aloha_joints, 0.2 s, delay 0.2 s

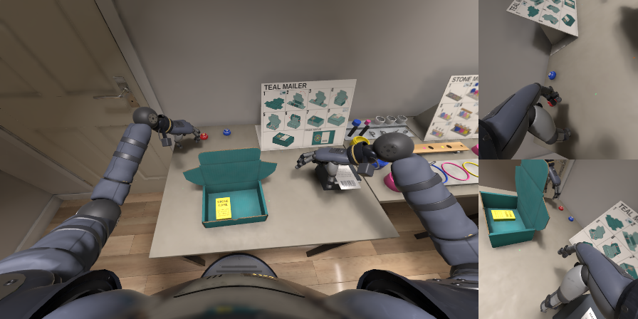R joints 7 53 -3 120 78 -79 -12, 420 -260 127, -12 12 -98, 71 71 0, 96, tips 15 -12 123, 23 106 124, 7 106 125, -10 40 66, -22 39 60. L joints 36 28 -20 85 53 -77 -41, 621 228 78, 14 10 -99, -58 82 0, 58, tips 15 -10 124, 23 -83 125, 6 -83 125, -10 -40 66, -22 -39 60. Torso joints 702. Base. Head 0 53. Camera 125 0 605, 60 0 -80, 0 -100 0
[0.630, 0.483, -0.342, 1.483, 0.920, -1.342, -0.715, 0.60, 0.015, -0.010, 0.124, 0.023, -0.083, 0.125, 0.006, -0.083, 0.125, -0.010, -0.040, 0.066, -0.022, -0.039, 0.060, 0.127, 0.931, -0.047, 2.103, 1.367, -1.370, -0.209, 1.00, 0.015, -0.012, 0.123, 0.023, 0.106, 0.124, 0.007, 0.106, 0.125, -0.010, 0.040, 0.066, -0.022, 0.039, 0.060, 0.702, 0.000, 0.000, 0.000, 0.000, 0.921]

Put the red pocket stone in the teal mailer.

[0.838, 0.272, -0.423, 1.088, 0.676, -1.161, -0.556, 0.61, 0.015, -0.010, 0.124, 0.023, -0.083, 0.125, 0.006, -0.084, 0.125, -0.010, -0.040, 0.066, -0.021, -0.039, 0.060, 0.127, 0.931, -0.046, 2.102, 1.369, -1.370, -0.209, 1.00, 0.015, -0.012, 0.123, 0.024, 0.106, 0.124, 0.007, 0.107, 0.125, -0.010, 0.040, 0.066, -0.022, 0.039, 0.060, 0.702, 0.000, 0.000, 0.000, 0.001, 0.920]
